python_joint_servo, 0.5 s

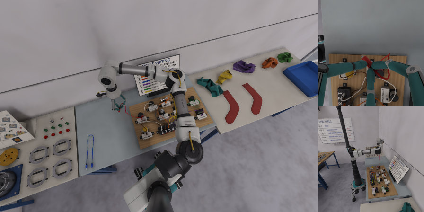R joints 98 33 -86 87 -78 96 -79, 522 -57 306, -6 10 -99, 70 -71 -11, 8, tips 0 -15 199, 8 4 199, -6 3 199. Torso joints 446. Base. Camera 34 -44 1100, 38 -27 -89, -59 -81 0
arm.servo_j([1.715, 0.581, -1.499, 1.519, -1.364, 1.676, -1.385])
arm.gripper.move(0.008)
arm.move_thumb(0.000, -0.015, 0.199)
arm.move_index(0.008, 0.004, 0.199)
arm.move_middle(-0.006, 0.003, 0.199)
torso.move(0.446)
base.move(0.000, 0.000, 0.000)

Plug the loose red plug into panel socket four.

arm.servo_j([1.814, 0.636, -1.513, 1.596, -1.373, 1.767, -1.535])
arm.gripper.move(0.000)
arm.move_index(0.001, 0.003, 0.197)
arm.move_middle(0.001, 0.002, 0.197)
